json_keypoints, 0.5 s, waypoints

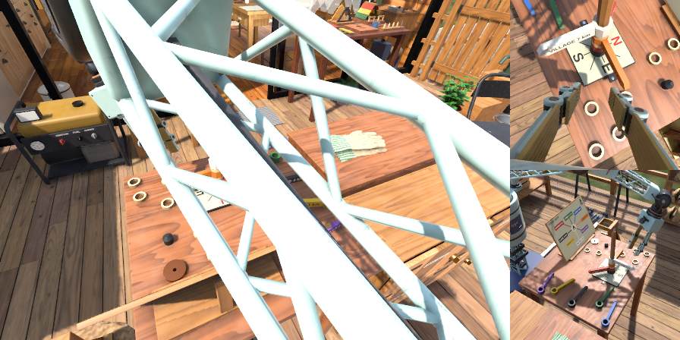R 1002 138 138, -22 -32 -92, -84 55 0, 56. Base. Camera 350 144 617, 66 -32 -68, -41 -91 3
{"arm": {"points": [1028.2, 176.7, 248.4, 1033.9, 116.8, 137.8, 970.3, 158.7, 138.1]}, "base": [0.0, 0.0, 0.000]}

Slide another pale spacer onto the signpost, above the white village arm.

{"arm": {"points": [1013.5, 250.3, 171.3, 1053.5, 187.7, 69.2, 974.4, 187.4, 69.0]}}
